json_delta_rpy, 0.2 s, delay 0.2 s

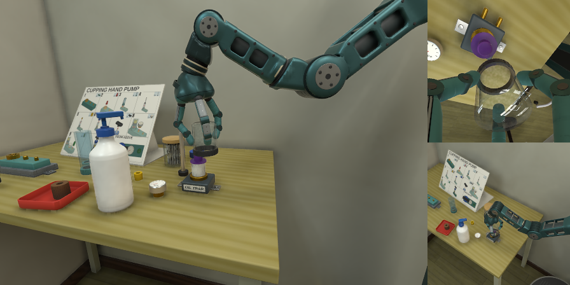R 566 194 153, -20 -2 -98, -97 -10 21, 55, tips 0 -36 152, 31 18 152, -31 18 152. Base. Camera 354 629 261, 38 -89 -24, -92 -39 -2

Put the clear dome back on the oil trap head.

{"arm": {"position": {"x": 6.7, "y": -5.0, "z": -4.3}, "grip": 0.27}}
